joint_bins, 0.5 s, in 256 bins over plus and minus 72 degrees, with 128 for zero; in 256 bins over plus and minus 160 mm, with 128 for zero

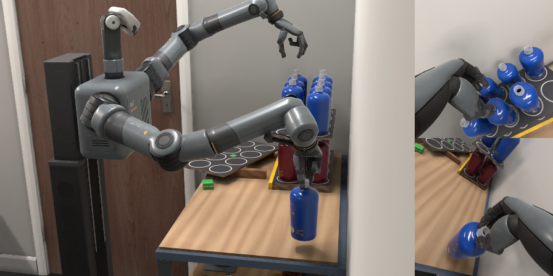R joints 64 43 -26 59 90 -92 -57, 689 -240 217, 0 0 -100, 20 98 0, 16, tips 16 30 123, 25 62 125, 6 64 124, -14 42 57. L joints 116 94 -90 91 101 -75 22, 601 413 476, 0 0 -100, -100 -1 0, 40, tips 17 -19 123, 26 -75 125, 6 -75 125, -13 -40 67. Torso joints 608. Base. Camera 760 -1728 803, -22 93 -29, 98 22 -3

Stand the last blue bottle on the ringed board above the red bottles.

134 130 126 158 126 131 172 4 128 128 128 128 128 128 128 128 128 128 128 128 128 128 128 128 128 128 128 106 128 128 128 128 128 128 128 128 128 128 128 128 128 128 128 128
